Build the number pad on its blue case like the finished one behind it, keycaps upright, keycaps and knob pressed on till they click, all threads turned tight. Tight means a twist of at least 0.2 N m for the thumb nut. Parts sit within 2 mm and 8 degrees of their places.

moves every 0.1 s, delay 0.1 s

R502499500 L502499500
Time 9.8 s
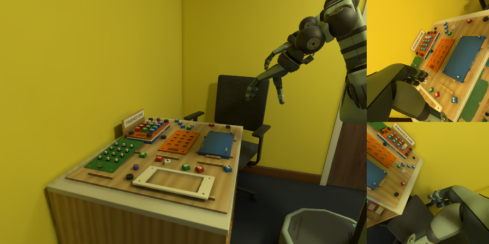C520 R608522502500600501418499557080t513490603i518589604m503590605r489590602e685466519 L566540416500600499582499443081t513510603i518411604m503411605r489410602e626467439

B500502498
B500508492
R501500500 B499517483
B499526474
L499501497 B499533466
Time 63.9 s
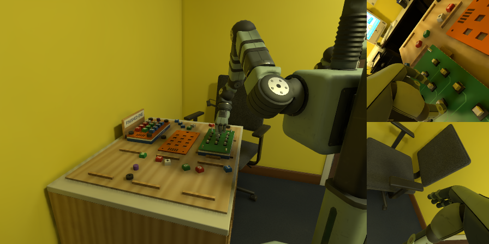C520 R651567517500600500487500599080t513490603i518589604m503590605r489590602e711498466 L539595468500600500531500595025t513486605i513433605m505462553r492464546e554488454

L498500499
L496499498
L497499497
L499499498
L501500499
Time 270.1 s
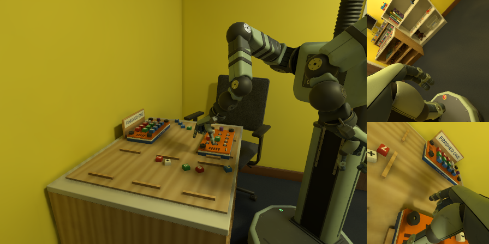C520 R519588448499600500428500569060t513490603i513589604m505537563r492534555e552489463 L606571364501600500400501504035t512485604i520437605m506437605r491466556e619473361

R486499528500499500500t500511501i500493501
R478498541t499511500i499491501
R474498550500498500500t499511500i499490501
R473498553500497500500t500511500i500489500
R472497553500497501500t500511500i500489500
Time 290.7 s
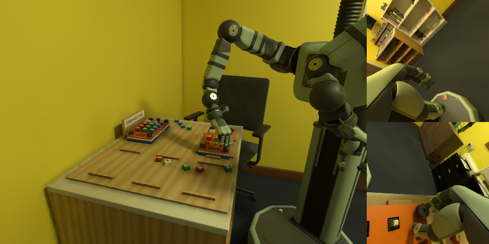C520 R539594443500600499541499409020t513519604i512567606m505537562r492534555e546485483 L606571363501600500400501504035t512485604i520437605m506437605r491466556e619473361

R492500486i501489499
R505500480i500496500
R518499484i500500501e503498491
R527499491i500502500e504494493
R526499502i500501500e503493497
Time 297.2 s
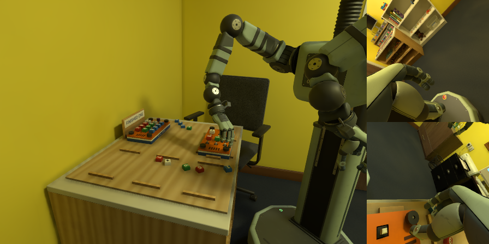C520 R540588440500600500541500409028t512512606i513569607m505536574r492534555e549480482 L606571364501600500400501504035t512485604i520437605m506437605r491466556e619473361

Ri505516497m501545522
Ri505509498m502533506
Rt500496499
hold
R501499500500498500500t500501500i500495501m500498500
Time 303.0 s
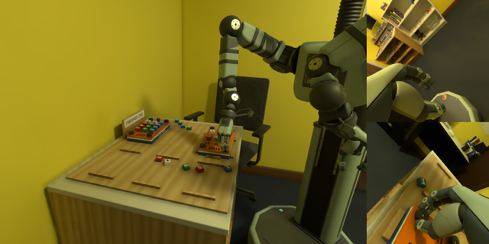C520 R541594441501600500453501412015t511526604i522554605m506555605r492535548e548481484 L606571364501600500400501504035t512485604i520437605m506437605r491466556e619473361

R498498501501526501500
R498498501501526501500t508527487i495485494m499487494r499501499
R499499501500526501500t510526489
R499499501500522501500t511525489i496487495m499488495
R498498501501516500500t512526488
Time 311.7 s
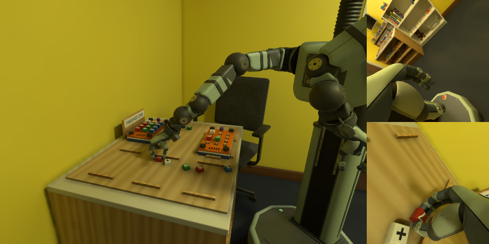C520 R473600434500600500403500526019t513523604i520554606m506554605r492534553e551515457 L606571364501600500400501504035t512485604i520437605m506437605r491466556e619473361

R517483508500481500500r500500498e492456521
R524482511500469500500r500500498e492451529
R528487513499460500500t502520494r500500498
R529491513499456500500
R527493512499455500500r500501498
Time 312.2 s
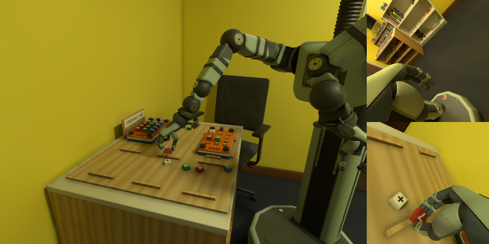C520 R484594440499600500403499474018t513523604i520553606m505553605r492534550e548494469 L606571364501600500400501504035t512485604i520437605m506437605r491466556e619473361

R524494512500454499500
R523495512500453499500
R522495511499454500500r500501498e492507527
R521494511499454500500e492511523
R522495512500453500500e493514515
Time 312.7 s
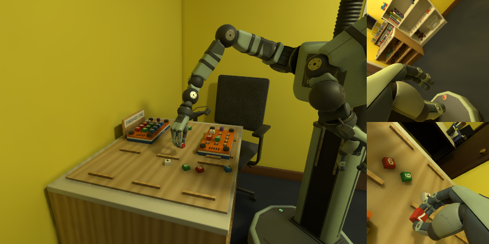C520 R497591446499600499455499411018t513523604i520553606m505553605r492535548e545489484 L606571364501600500400501504035t512485604i520437605m506437605r491466556e619473361

R522495511500453500500
R523495510500454500500
R523495510500454500500
R524494511500454500500
R526494512500455500500
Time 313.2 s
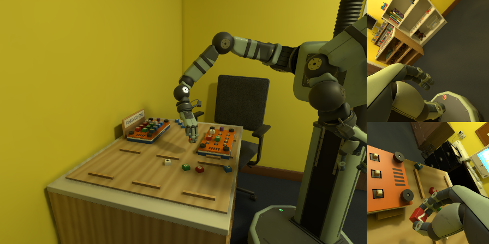C520 R508588451499600499540500409018t513523604i520553606m505553605r492535547e542495488 L606571364501600500400501504035t512485604i520437605m506437605r491466556e619473361

R528494513500455499500
R529495513500457499500
R528501512500464500500
R525506510500474500500
R516505506500486500500
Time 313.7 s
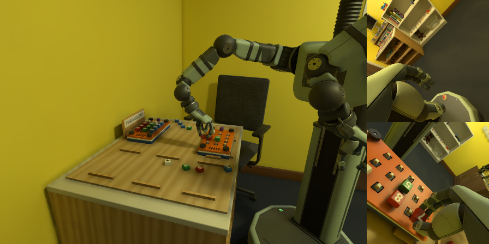C520 R522587458500600499592500461018t513523604i520553606m505553605r492535547e543498480 L606571364501600500400501504035t512485604i520437605m506437605r491466556e619473361

R506502502500495500500
hold
hold
hold
hold
hold
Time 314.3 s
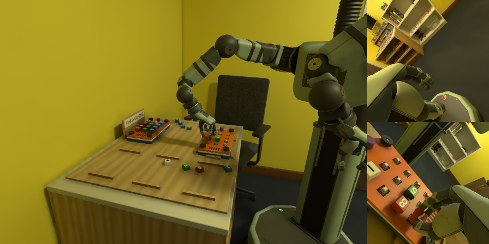C520 R524588459500600499595500469018t513523604i520553606m505553605r492535547e544499476 L606571364501600500400501504035t512485604i520437605m506437605r491466556e619473361

R502500499
hold
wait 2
R503501500501500500500
R504503499502500501500
R503504499504500503500
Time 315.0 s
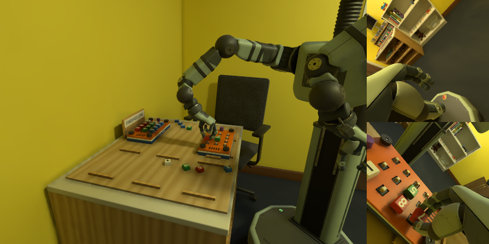C520 R524589459500600500595500469018t513523604i520553606m505553605r492535547e544499476 L606571364501600500400501504035t512485604i520437605m506437605r491466556e619473361

R502504499
R502504500502500501500
R502505501
R502505501
R501504500
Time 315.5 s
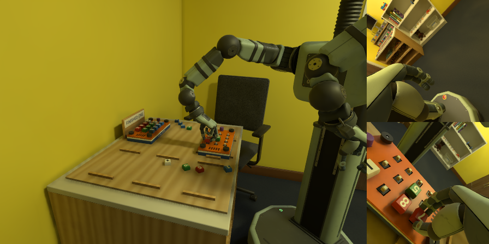C520 R525592459497600504595504469018t513523604i520553606m505553605r492535547e545499472 L606571364501600500400501504035t512485604i520437605m506437605r491466556e619473361

R501499501t503520493i498489496m500491497r500501500
hold
hold
hold
hold
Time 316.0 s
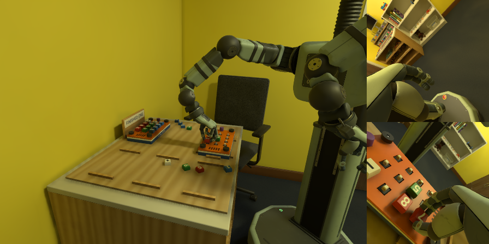C520 R525592459497600504595504469018t513523604i520553606m505554605r492536547e545500472 L606571364501600500400501504035t512485604i520437605m506437605r491466556e619473361

hold
R501506500501499500500t503523492i498487496m500489496
R501512500501498499500t504529488i498484494m500486494
R501512500
R501512501t502530488m499485493
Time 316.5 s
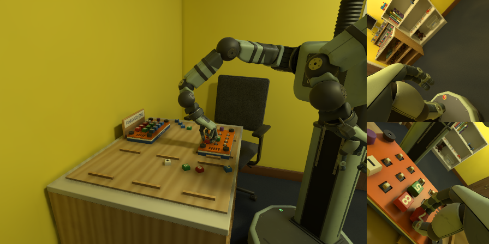C520 R525593458498600505596504471018t514522604i519553605m506553605r492536547e544501473 L607571364500600500400500504035t512485604i520437605m506437605r491466556e619473361

R501512501501500499500i498485494
R501509502
R501504502
R501499502
R501499502
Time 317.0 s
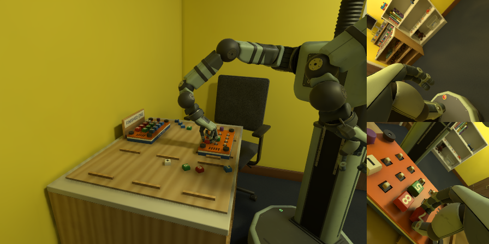C520 R525593458498600506596503471018t514522605i520552605m507552604r492536547e544503473 L606571363501600500400501504035t512485604i520437605m506437605r491466556e619473361

hold
hold
hold
R501500501t502524492i498489497m498490496
R502499500500499501500t500509498i499496499m499496499
Rt500499500i500500499m501500500
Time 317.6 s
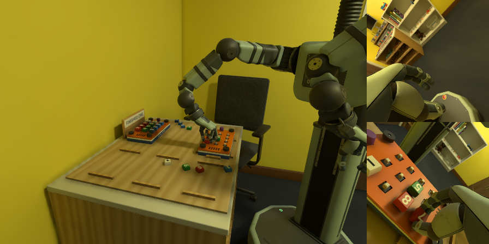C520 R525593458499600506596503471018t514521605i520552605m507552604r492536547e544502473 L606571364501600500400501504035t512485604i520437605m506437605r491466556e619473361

Ri500501500m501501500
R501499500500500500500
R501498500t500500499i500501500m500501500
R502496501t500498500i500503500m500503500
R502494500t500495500i500507500m499508500r500499502
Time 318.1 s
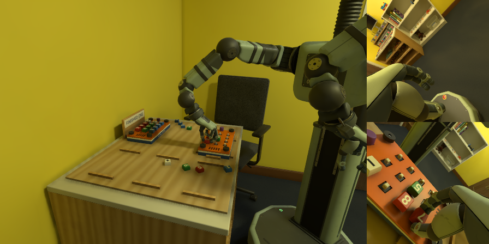C520 R525593458498600506596503472023t514519605i520554605m508554605r492536547e545502472 L606571364501600500400501504035t512485604i520437605m506437605r491466556e619473361

R502492500t499497500i500507500r500499504
R502489500t499499500m498505500r500499504
R501485501r500499505
R500484498500501500500r500499504
R496491484499507500500t500501500r500499504
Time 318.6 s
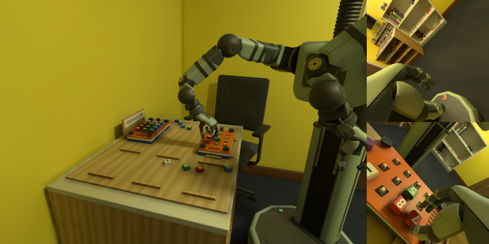C520 R525588458498600506596504472033t513516605i520562605m506562605r492535552e545497472 L606571364501600500400501504035t512485604i520437605m506437605r491466556e619473361

R491501467499514500500
R487507453498523500500
R484508446498531500500
R483508443497535500500
R484508443497534501500
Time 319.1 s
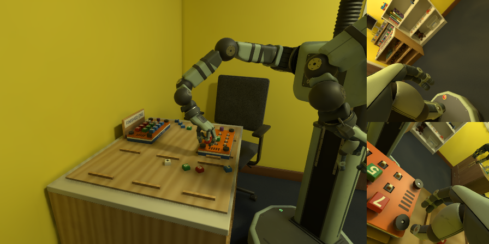C520 R519588439500600504582502442033t513517605i520562605m506562605r492534555e543503475 L606571364501600500400501504035t512485604i520437605m506437605r491466556e619473361

R486507449498527501500
R489506459498519501500
R494504477499510501500
R499501493499503501500
hold
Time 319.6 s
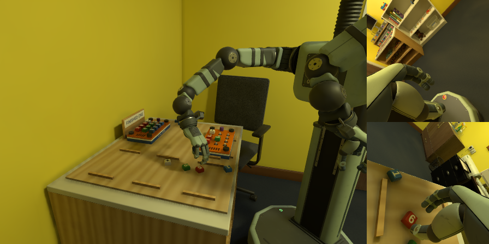C520 R512592415500600500550500414033t513517605i520562605m506562605r492534555e544510470 L606571363501600500400501504035t512485604i520437605m506437605r491466556e619473361

hold
hold
hold
R501506500
R501513500
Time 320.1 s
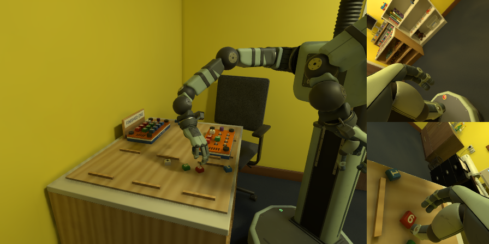C520 R512592415499600500550500413033t513517605i520562605m506562605r492534555e544510470 L606571364501600500400501504035t512485604i520437605m506437605r491466556e619473361

R502515500
R502513500
R502511500500500500500
R502509501
R502505501
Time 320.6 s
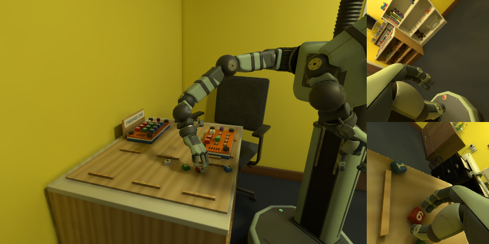C520 R512600415500600500550500413033t513517605i520562605m506562605r492534555e545518470 L606571364501600500400501504035t512485604i520437605m506437605r491466556e619473361

R501501501
hold
hold
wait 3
R502498501
hold
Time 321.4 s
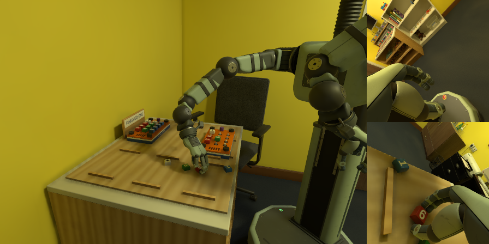C520 R512601415500600500550500413033t513517605i520562605m506562605r492534555e545520470 L606571364501600500400501504035t512485604i520437605m506437605r491466556e619473361

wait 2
Rt500504500i500497500m500497500
Rt500505500i500496500m500496500
Rt500505500i500496500m500496500
Rt500505500i500496500m500496500
Rt500505500i500496500m500496500
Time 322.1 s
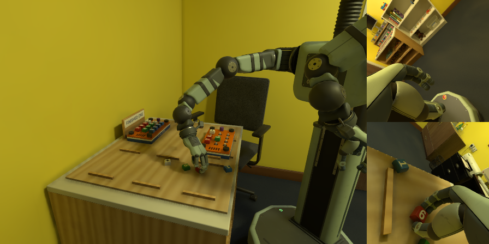C520 R512601415500600500550500413024t513522605i520558605m506558605r492534555e545519470 L606571364501600500400501504035t512485604i520437605m506437605r491466556e619473361

Ri500496500m500496500
Rt500504499i500499500m500499500
Rt501511496i499496498m499496498r500500498
Rt501519494i499493498m499493497
R502497501t502519493i499491497m499491496r500500497
R503485505500499500500t501518494i499490498
R505474511500497500500i499490497m500490496r500500498
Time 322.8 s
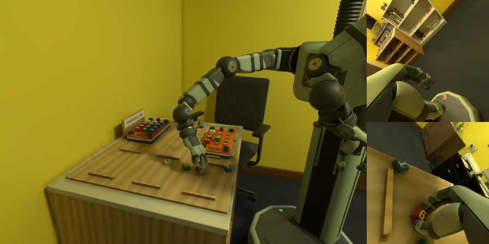C520 R512601415500600500550500413018t513525604i520556605m505556605r492534553e545519470 L606571364501600500400501504035t512485604i520437605m506437605r491466556e619473361

R509473526500493500500r500500498
R514478541500488500500m500491497r500500498
R516484550500483500500
R516488553500481500500r500500498
R517490553500479500500
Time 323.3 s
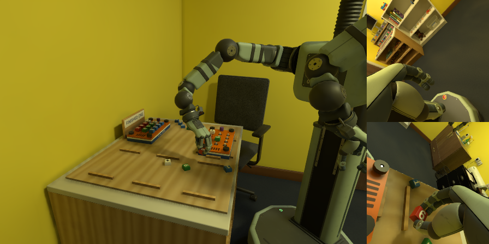C520 R517589431499600500564500423018t513525604i520555605m505556605r492534550e544501475 L606571364501600500400501504035t512485604i520437605m506437605r491466556e619473361

R517490552500478499500
R517490553501478499500t502518494r500501498
R517490553501479500500
R517492552500482500500
R516496549500485500500e502491503
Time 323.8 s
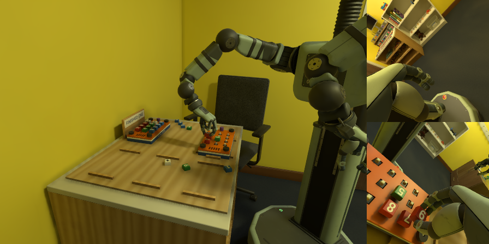C520 R525584460500600500588500453018t513525604i520555605m505556605r492535548e545492478 L606571364501600500400501504035t512485604i520437605m506437605r491466556e619473361

R512508536501489500500r500501499e499500503
R508518522501493500500
R504515511
hold
hold
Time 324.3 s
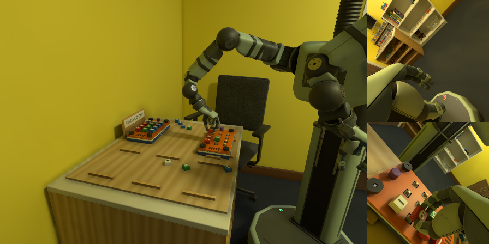C520 R530588477500600500595500469018t513525604i520555605m505556605r492536547e545492478 L606571364501600500400501504035t512485604i520437605m506437605r491466556e619473361

hold
hold
hold
hold
R501500499
hold
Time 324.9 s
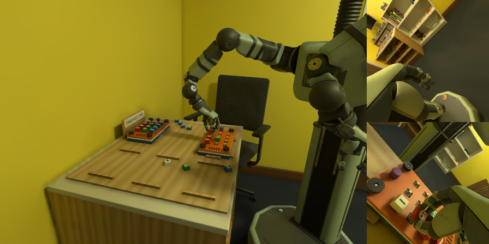C520 R530588477500600500595500469018t513525604i520555605m505556605r492536546e545492478 L606571364501600500400501504035t512485604i520437605m506437605r491466556e619473361

hold
hold
R501500500
R502503500
R502505500500500501500
R502505500
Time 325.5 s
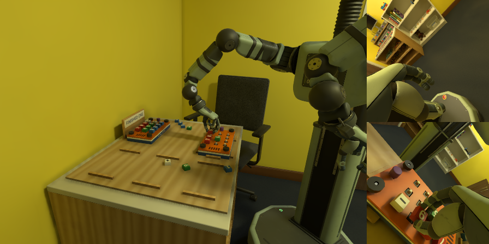C520 R530589477500600500595500469018t513525604i520555605m505556605r492536546e545493478 L606571364501600500400501504035t512485604i520437605m506437605r491466556e619473361

R502505500
R502505500
R502505500
R501504500
hold
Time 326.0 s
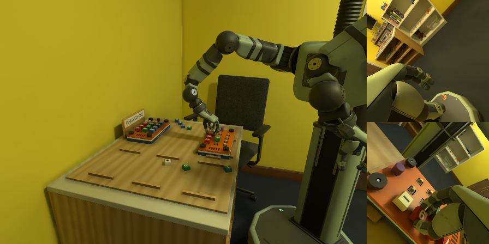C520 R530592476499600500595501469018t513525604i520555605m505556605r492536546e544495477 L606571364501600500400501504035t512485604i520437605m506437605r491466556e619473361

R501499500
hold
hold
hold
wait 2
R502505501500500501500
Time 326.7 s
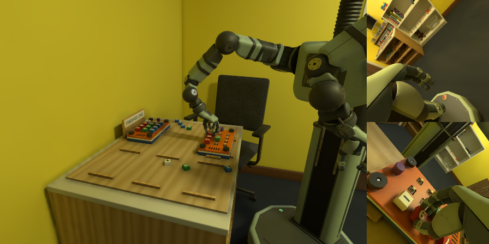C520 R530592476499600500595501469018t513525604i520555605m505556605r492536546e544495477 L606571364501600500400501504035t512485604i520437605m506437605r491466556e619473361

R502510501t503526489i498486495m499487494
R502511501t504528488i498485495m499486494
R502512501500501500500
Rt503530487i498487496
R501509501
